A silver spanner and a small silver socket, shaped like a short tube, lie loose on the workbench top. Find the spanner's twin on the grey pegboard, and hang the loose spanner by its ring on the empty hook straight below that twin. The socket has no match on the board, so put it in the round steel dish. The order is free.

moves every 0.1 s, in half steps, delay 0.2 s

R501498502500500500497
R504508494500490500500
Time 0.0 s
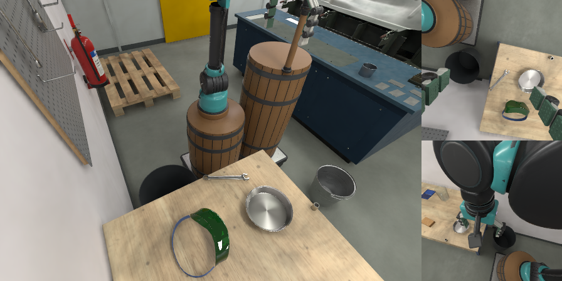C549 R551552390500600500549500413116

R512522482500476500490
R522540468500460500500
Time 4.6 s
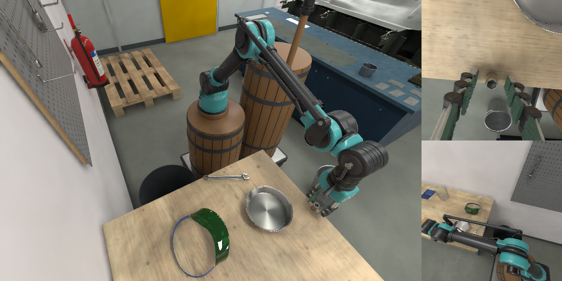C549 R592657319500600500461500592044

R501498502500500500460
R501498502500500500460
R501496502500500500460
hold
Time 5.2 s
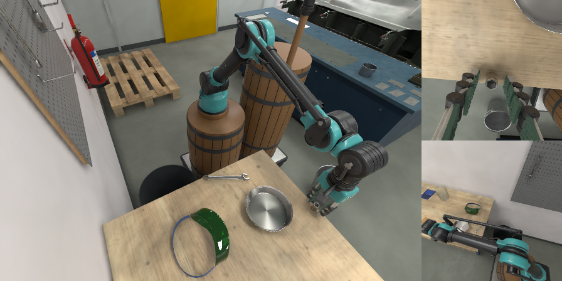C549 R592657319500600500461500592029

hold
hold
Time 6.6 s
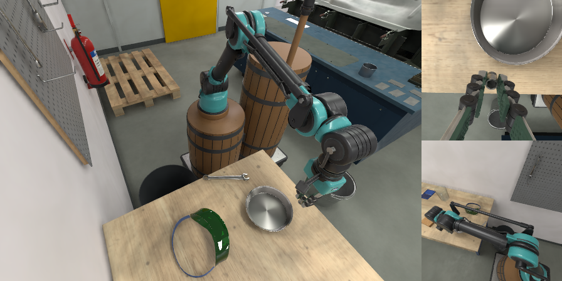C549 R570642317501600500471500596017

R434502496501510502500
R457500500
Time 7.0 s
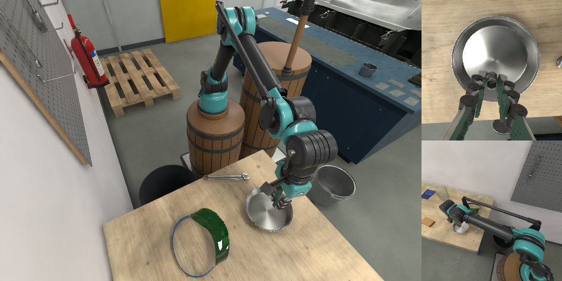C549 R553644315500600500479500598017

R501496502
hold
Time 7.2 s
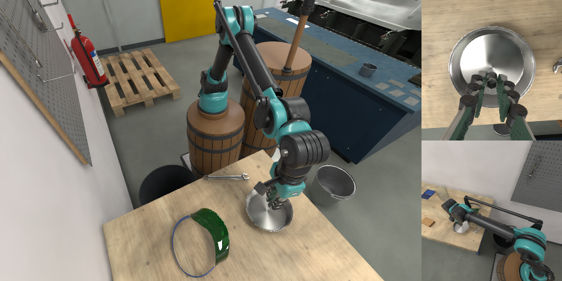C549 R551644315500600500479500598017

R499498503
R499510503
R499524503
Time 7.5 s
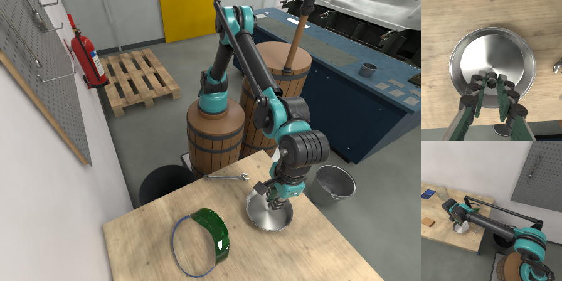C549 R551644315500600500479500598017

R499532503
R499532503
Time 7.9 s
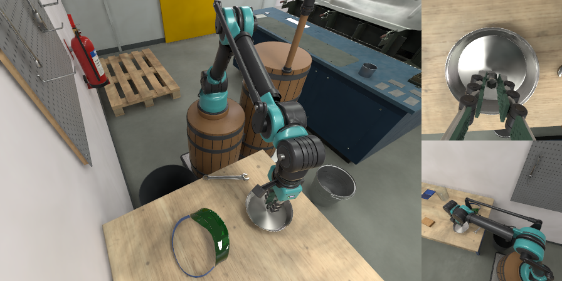C549 R551650315500600500479500598017

R499506503
hold
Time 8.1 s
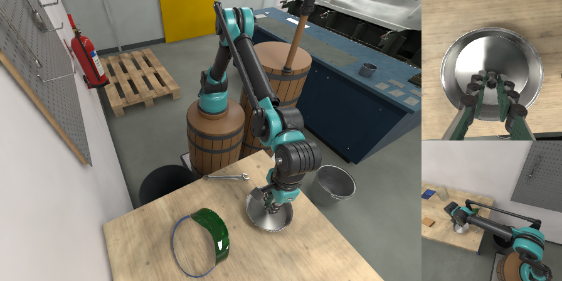C549 R551653315500600500479500598017

hold
hold
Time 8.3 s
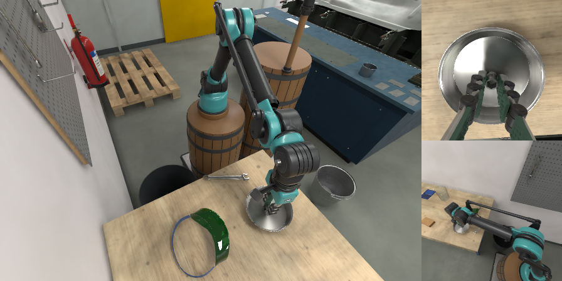C549 R551653315500600500479500598017

hold
hold
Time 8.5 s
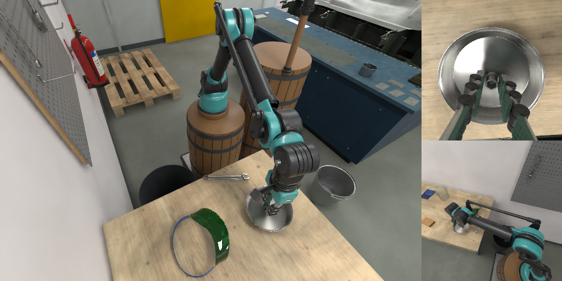C549 R551653315500600500479500598033

hold
R501474502
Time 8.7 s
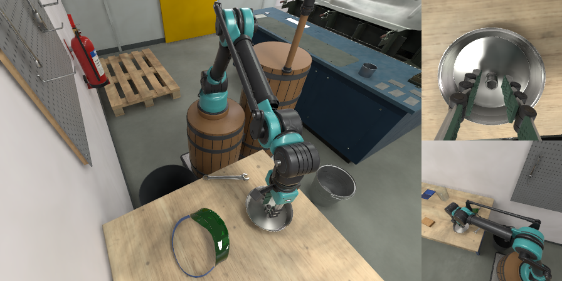C549 R551653315500600500479500598034

R496452506
R477446524500504500500
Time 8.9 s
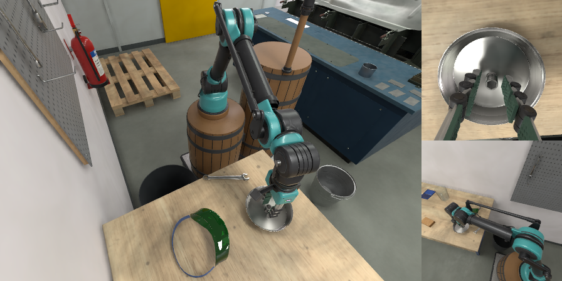C549 R551652315500600500479500598034

R453452544500508500500
R435470558500508500500
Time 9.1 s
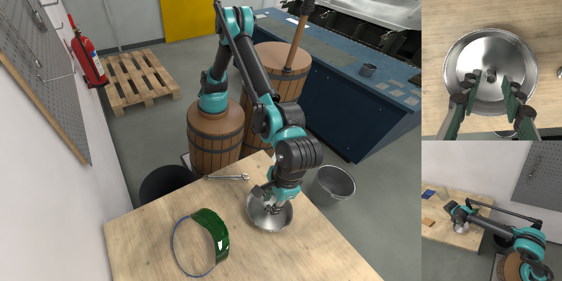C549 R549646317500600500480500598034

R427490566500510500500
R424500569500510500500
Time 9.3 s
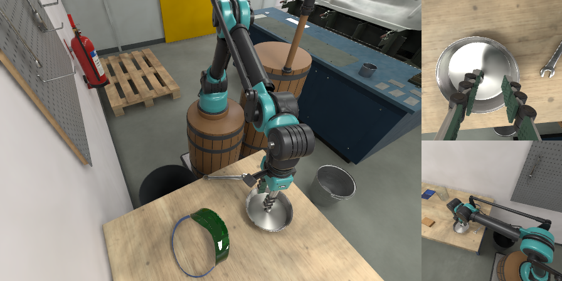C549 R542643323500600500483500599034

R423500572501510502500
R422500570503512501500
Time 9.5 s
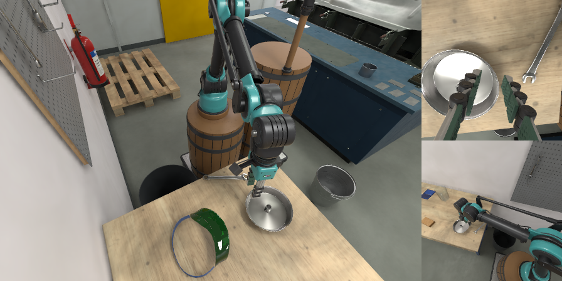C549 R533643330500600499487501599034

R423504567503512501500
R435520558501508502500
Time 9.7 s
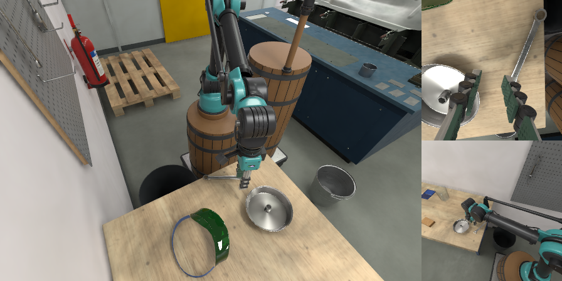C549 R525643338500600500492500600034

R453536544501506502500
R475538525
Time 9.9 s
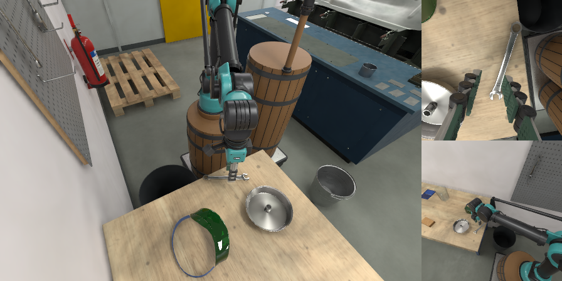C549 R517645344500600500495500600034

R491532510
R499516503
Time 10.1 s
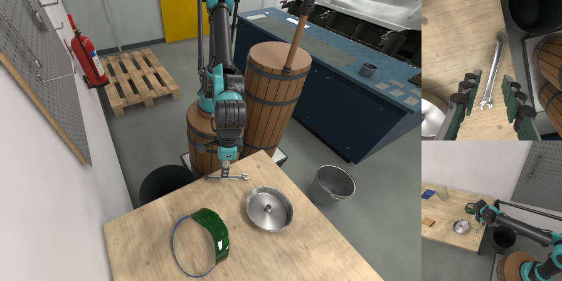C549 R514650347500600500497500600034

R501504502
hold
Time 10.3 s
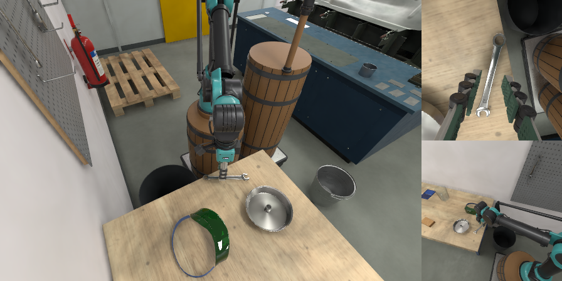C549 R514652347500600500497500600034

hold
R498512501
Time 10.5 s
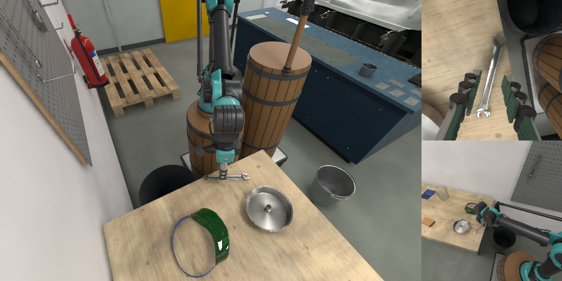C549 R514653347500600501496499600034

R496526501
R496526501
R499518503497500499500
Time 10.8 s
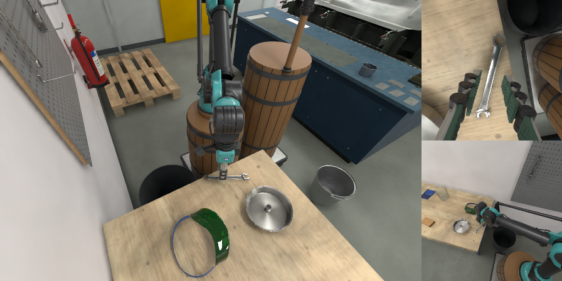C549 R514655347500600501496499600034

R499508503
R499502503
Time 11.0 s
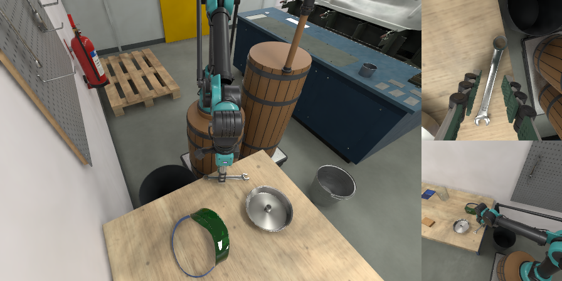C549 R514658347500600500496500600034

hold
R501496502
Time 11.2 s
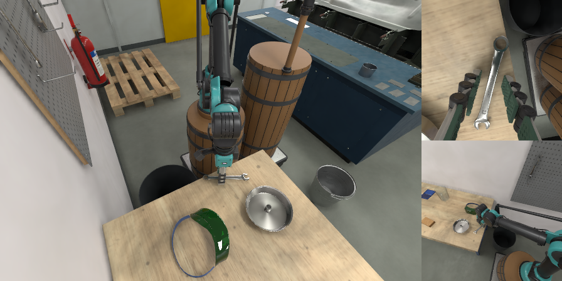C549 R513659347500600500496500600034

R501496502500500500466
hold
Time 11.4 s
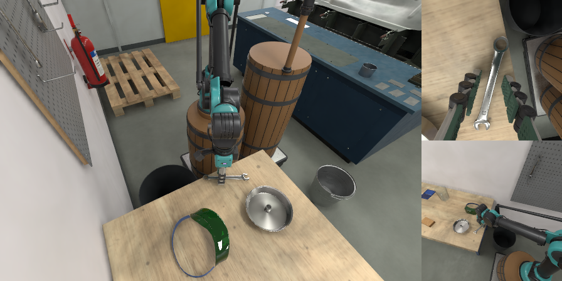C549 R513659347500600500496500600034

hold
hold
hold
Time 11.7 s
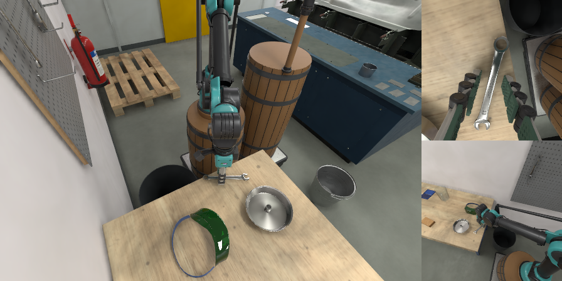C549 R514659347500600500496500600034

hold
hold
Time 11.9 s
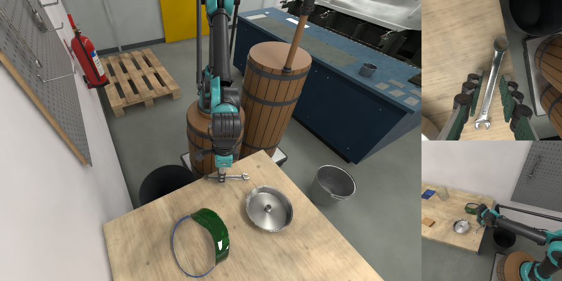C549 R514659347500600500496500600015

hold
hold
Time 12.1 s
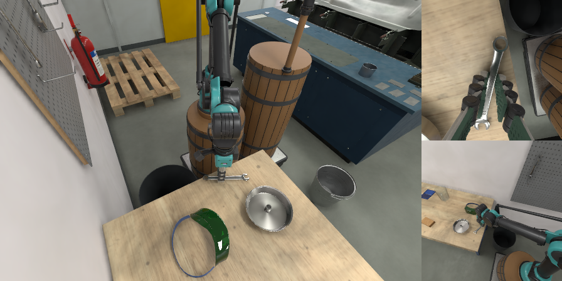C549 R514659347500600500496500600012

hold
R501472502
R499444503
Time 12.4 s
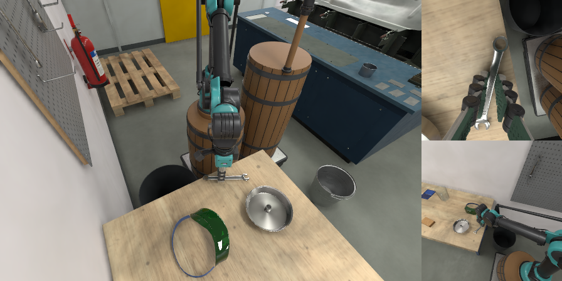C549 R514659347500600500496500600012

R492418507499500503500
R481402512495498504500
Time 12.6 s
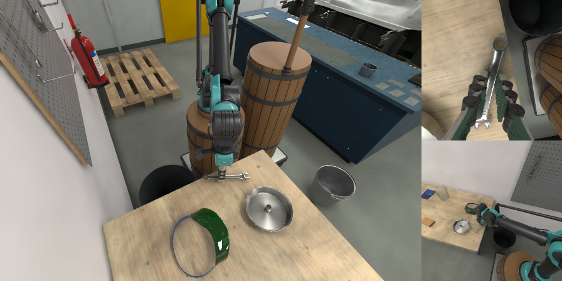C549 R513653347500600500496500600012

R461402520492494507500
R442410527489492511500
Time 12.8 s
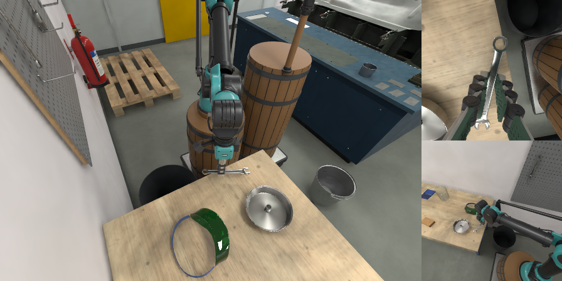C549 R512643348499600499496501600012

R429418533488492513500
R423422535488490518500
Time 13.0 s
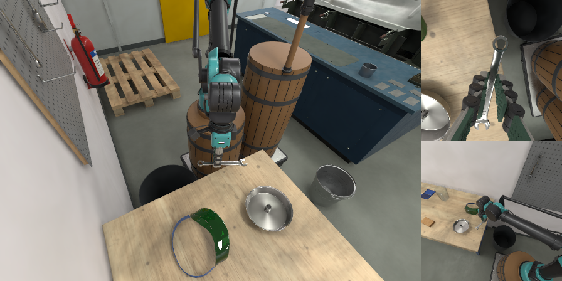C549 R506633350495600495493505600012

R422424537488490520500
R422422537488490520500
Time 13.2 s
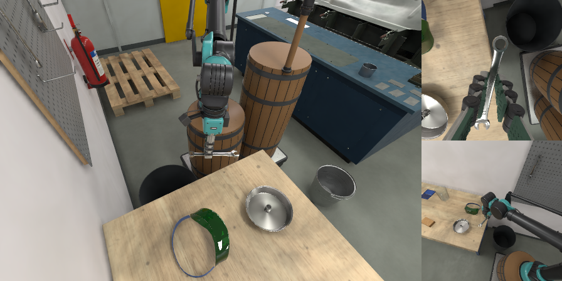C549 R497625354490599490489509599012

R422422535489488522500
R422424535491488521500
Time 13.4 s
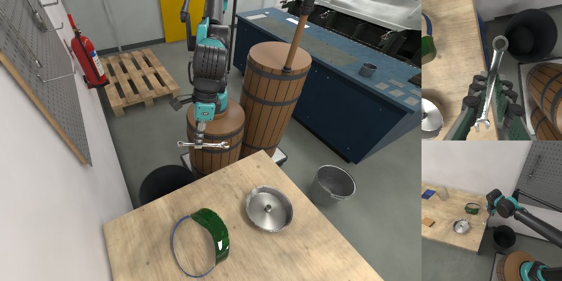C549 R489617357484598486484512598012

R422424535494490522500
R422424535494490522500
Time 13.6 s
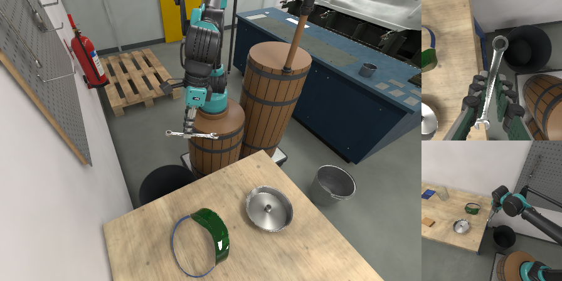C549 R481609361478596482479514597012

R422424535494488524500
R422422535495488526500
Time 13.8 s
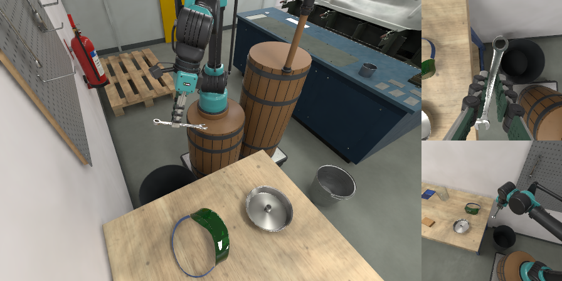C549 R472601365471593479474514596012

R422422535497488525500
R422424535499488524500
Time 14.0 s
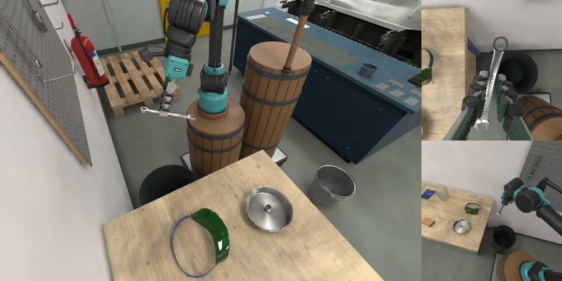C549 R464592368465590475468513594012

R422424535500488526500
R422422537500490526500
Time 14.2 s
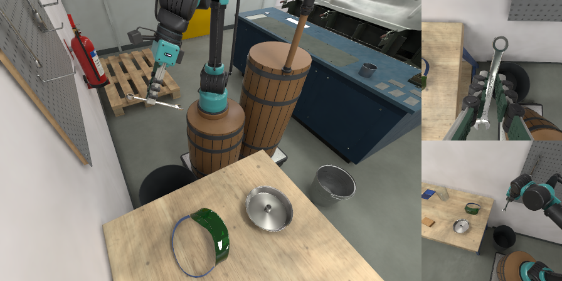C549 R455584372459587473463511592012

R425426534501490525500
R433432531503490523500
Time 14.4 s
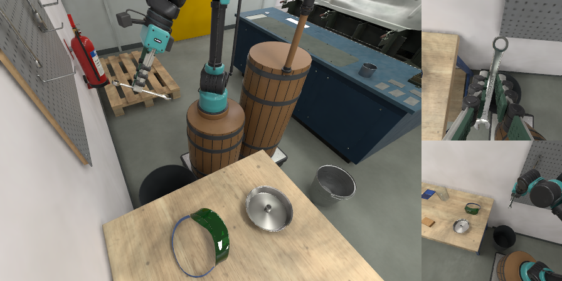C549 R447576376452583471458507591012

R449448524503494518500
R467466515501496514500
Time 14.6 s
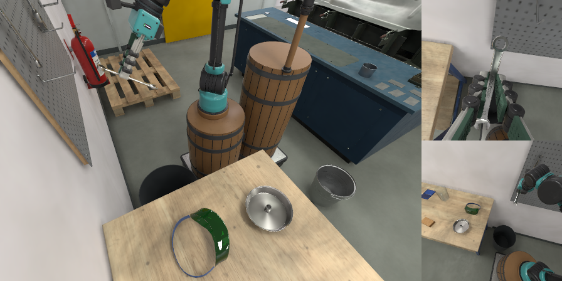C549 R439569379447580470454503589012

R483482507
hold
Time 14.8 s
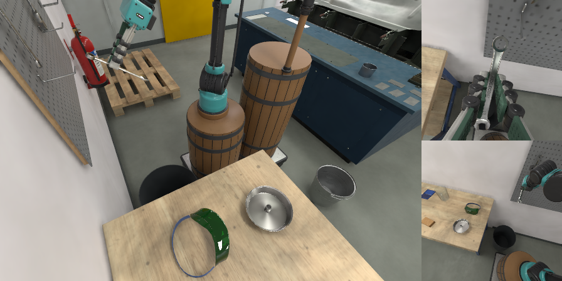C549 R436565381444577470453500588012

hold
hold
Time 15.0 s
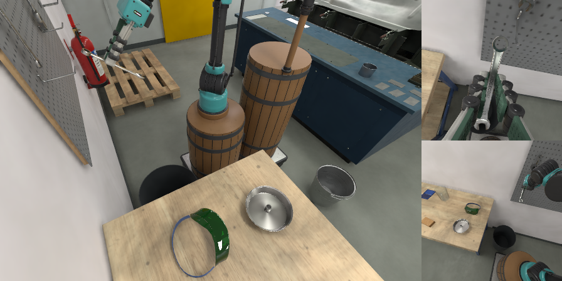C549 R435565381443576470453500588012

hold
hold
R502498499
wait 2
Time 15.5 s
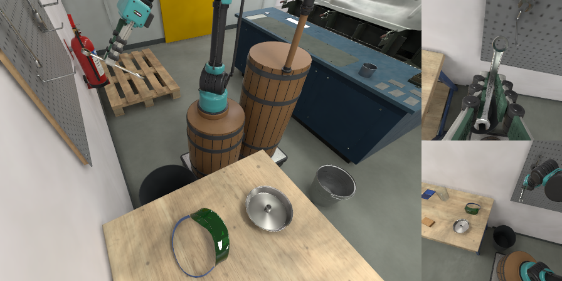C549 R435565381443576470453500588012

R503498501
hold
R499500503
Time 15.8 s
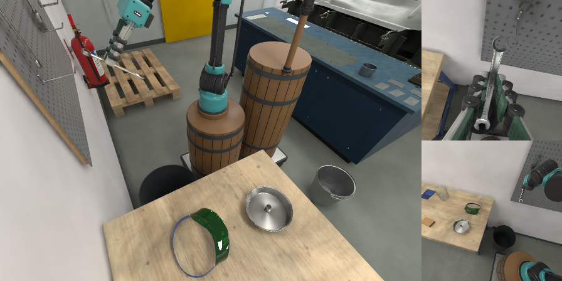C549 R435565381443576470453500588012

R490506506
R479512513500498500500
R468520517
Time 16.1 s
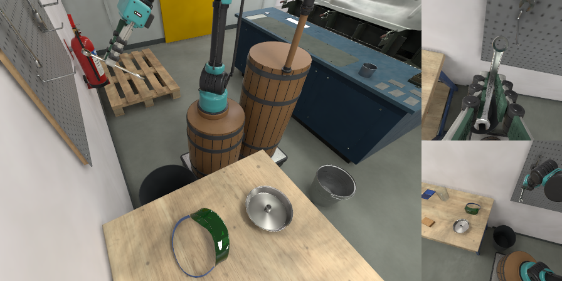C549 R435565381443576470453500588012

R461524520500498500500
R462522519500498500500
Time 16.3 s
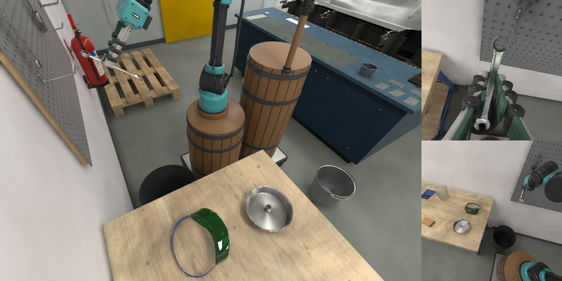C549 R432567382443576469452500588012

R468518517500498500500
R477514513
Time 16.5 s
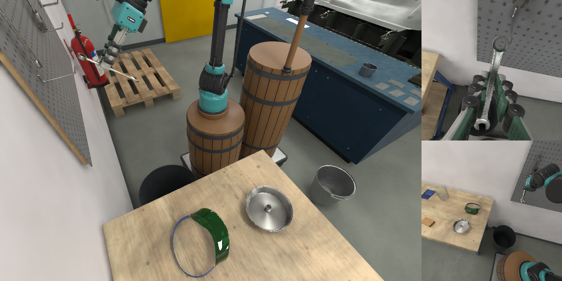C549 R427570384444577469451500587012

R485510510
R493504505
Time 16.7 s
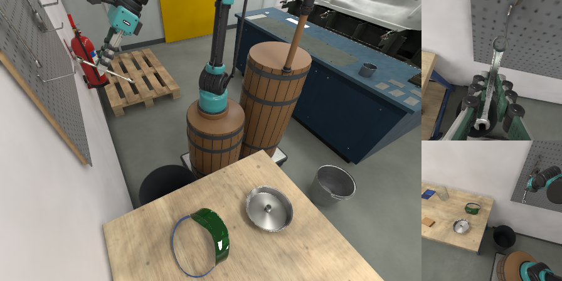C549 R424572386444577468451500587012

R499498503
R501496502
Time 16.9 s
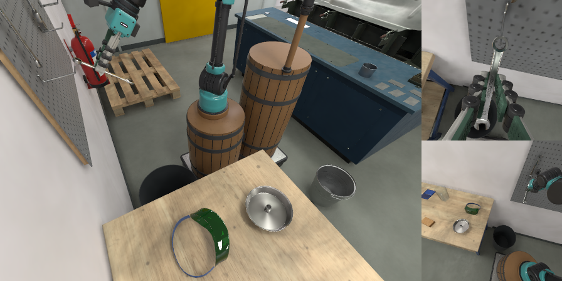C549 R422574387444577468451500587012

hold
R500498500
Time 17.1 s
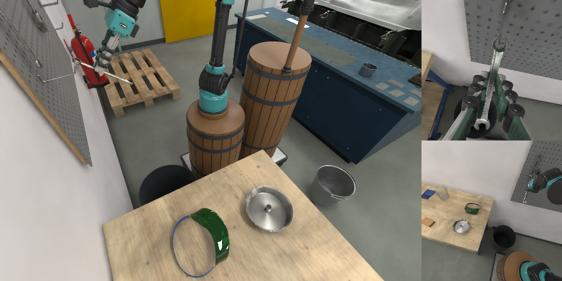C549 R422574387444577468451500587012

R495506498498498501500
R490514497
R490516497
